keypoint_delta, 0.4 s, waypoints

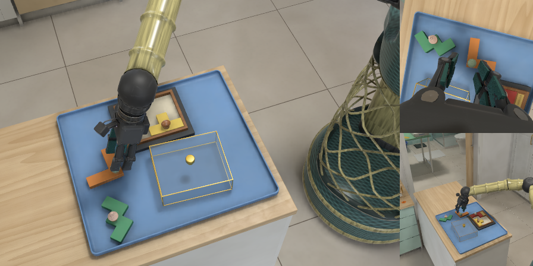R -206 1106 651, -29 94 -19, -31 10 95, 46. Camera 2034, 0 84 55, 100 0 0

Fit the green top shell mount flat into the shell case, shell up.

R449514347555521539584510545
